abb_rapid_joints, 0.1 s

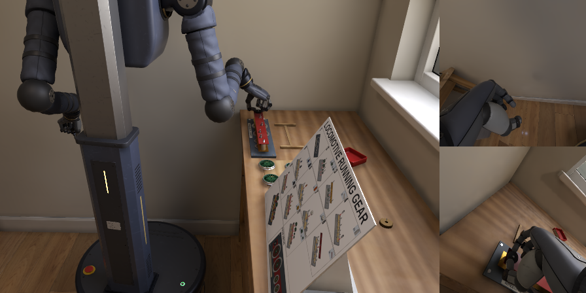R joints -11 16 6 112 -20 -94 77, 369 -421 811, 0 0 -100, 15 -99 0, 9, tips 20 30 107, 18 63 109, 7 45 62, -10 42 56, -22 41 51. L joints -46 -8 11 114 -27 -39 50, 206 317 706, 0 0 -100, -70 -72 1, 10, tips 15 -29 124, 15 -64 126, 6 -44 74, -10 -40 66, -22 -39 59. Torso joints 780. Base. Camera -1017 -492 1418, 86 14 -49, 17 -99 1
T_ROB_R: MoveAbsJ [-11.2,15.7,6.1,111.6,-19.8,-93.7,76.8], vmax, fine, tool0;
T_ROB_R: g_MoveTo 9.3;
T_ROB_R: Set_thumb [20.2,29.7,106.7];
T_ROB_R: Set_index [18.3,63.1,108.7];
T_ROB_R: Set_middle [6.6,44.9,62.3];
T_ROB_R: Set_ring [-10.5,42.1,56.2];
T_ROB_R: Set_little [-21.7,40.9,51.1];
T_ROB_L: MoveAbsJ [-45.6,-8.0,11.1,113.9,-26.9,-39.1,49.8], vmax, fine, tool0;
T_ROB_L: g_MoveTo 10.0;
T_ROB_L: Set_thumb [14.8,-29.0,124.1];
T_ROB_L: Set_index [15.0,-64.2,125.6];
T_ROB_L: Set_middle [6.0,-43.7,74.5];
T_ROB_L: Set_ring [-10.0,-40.3,66.0];
T_ROB_L: Set_little [-21.6,-38.8,59.5];
Set_torso [779.8];
Set_base [0.0,0.0,0.0];

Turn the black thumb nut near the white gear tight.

T_ROB_R: MoveAbsJ [-12.8,16.0,6.2,112.1,-19.0,-92.7,76.2], vmax, fine, tool0;
T_ROB_R: g_MoveTo 13.4;
T_ROB_R: Set_thumb [18.0,26.2,106.7];
T_ROB_R: Set_index [17.3,65.9,108.6];
T_ROB_R: Set_middle [6.6,45.0,62.2];
T_ROB_R: Set_ring [-10.7,42.3,55.9];
T_ROB_R: Set_little [-21.3,40.9,51.0];
T_ROB_L: MoveAbsJ [-45.4,-7.9,11.1,113.9,-26.9,-39.3,49.7], vmax, fine, tool0;
T_ROB_L: Set_thumb [14.8,-28.5,124.2];
T_ROB_L: Set_index [15.2,-63.9,124.7];
T_ROB_L: Set_middle [5.9,-43.7,73.7];
T_ROB_L: Set_ring [-10.0,-40.3,66.1];
T_ROB_L: Set_little [-21.3,-39.1,59.0];
Set_base [-0.4,0.0,-0.1];
